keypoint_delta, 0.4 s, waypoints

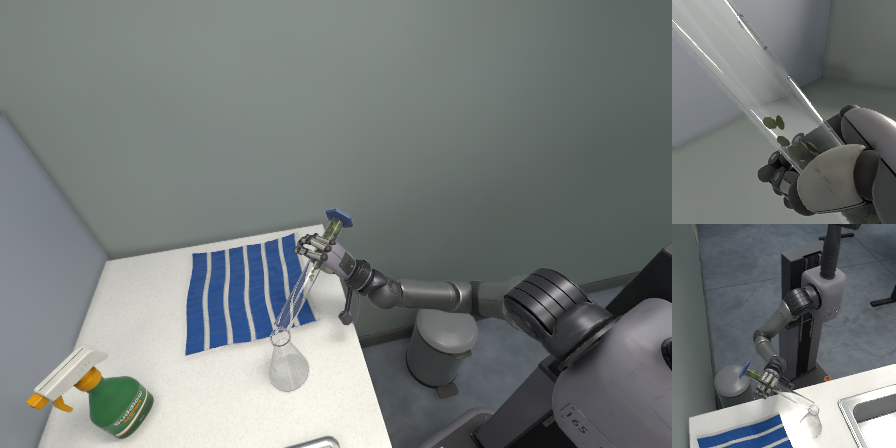R -80 484 450, -90 0 44, -12 -96 -24, 0, tips 11 44 100, 18 40 104, 2 41 103, -10 39 102. Camera 687, -1 68 73, 100 1 0

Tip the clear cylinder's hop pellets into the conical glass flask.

R499494498499500501499501500t507523485i498482490m502494496r500500500
